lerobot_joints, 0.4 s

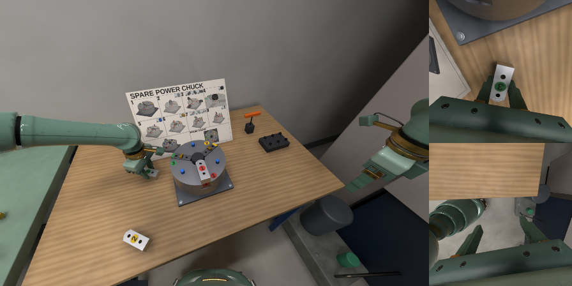R joints 116 87 -103 128 -124 114 -28, 350 -384 197, 0 0 -100, 52 -86 0, 80. L joints 105 46 -128 100 108 -67 148, 472 277 23, -1 -1 -100, -98 20 0, 32. Torso joints 319. Base. Camera 154 1 536, 69 1 -72, 1 -100 0
{"right_j1.pos": 116.3, "right_j2.pos": 86.8, "right_j3.pos": -103.5, "right_j4.pos": 128.0, "right_j5.pos": -123.7, "right_j6.pos": 114.2, "right_j7.pos": -27.7, "right_grip.pos": 73, "left_j1.pos": 104.8, "left_j2.pos": 46.2, "left_j3.pos": -127.8, "left_j4.pos": 99.8, "left_j5.pos": 108.2, "left_j6.pos": -66.7, "left_j7.pos": 148.4, "left_grip.pos": 29, "t1.pos": 319.1, "forward.pos": 0.0, "left.pos": 0.0, "turn_left.pos": 0.0}

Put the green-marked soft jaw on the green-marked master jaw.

{"right_j1.pos": 116.2, "right_j2.pos": 86.8, "right_j3.pos": -103.5, "right_j4.pos": 127.9, "right_j5.pos": -123.7, "right_j6.pos": 114.2, "right_j7.pos": -27.7, "right_grip.pos": 73, "left_j1.pos": 110.7, "left_j2.pos": 47.3, "left_j3.pos": -125.0, "left_j4.pos": 103.6, "left_j5.pos": 114.5, "left_j6.pos": -74.7, "left_j7.pos": 137.4, "left_grip.pos": 18, "t1.pos": 319.2, "forward.pos": 0.1, "left.pos": 0.1, "turn_left.pos": 0.0}
